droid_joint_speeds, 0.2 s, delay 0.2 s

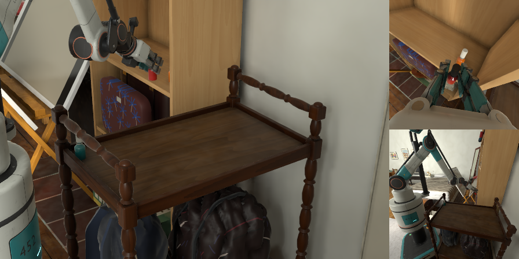R joints -79 47 151 -11 37 -166, 210 776 826, 26 76 -59, 95 -33 0, 26. Torso joints 24. Camera 637 -890 1420, -15 89 -43, 98 18 1

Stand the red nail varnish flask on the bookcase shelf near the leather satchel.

[-0.16, 0.27, -0.37, -0.13, 0.02, 0.11, 1.00, 0.000]
